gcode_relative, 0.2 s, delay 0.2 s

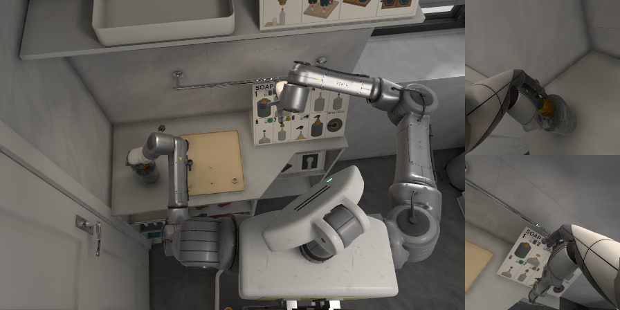R 605 8 361, 0 0 -100, 100 0 0, 104, tips 9 -10 133, 25 112 135, 7 113 135, -11 113 131. L 474 535 134, 0 0 -100, 6 -100 0, 39, tips 14 -22 134, 26 -77 136, 6 -78 135, -11 -43 71. Camera -58 169 1388, 41 0 -91, 0 -100 0

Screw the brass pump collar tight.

T2 G91 G1 X-0.1 Y-0.5 Z0.0 A0.1 B-0.4 C-11.2 S21.9
T2 M100 (thumb) 0.8 -11.1 -2.9
T2 M100 (index) -0.1 5.0 -1.7
T2 M100 (middle) 0.0 5.0 -1.7
T2 M100 (ring) 0.0 0.5 -2.4
